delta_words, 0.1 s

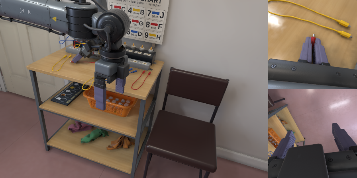R -38 331 488, 0 100 0, -45 0 -89, 94. L -336 545 1194, -71 70 -6, -8 0 100, 10. Base. Camera 564, 5 52 85, 100 -9 0

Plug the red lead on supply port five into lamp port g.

L up 3 tipaway 0 close 10 B500500500
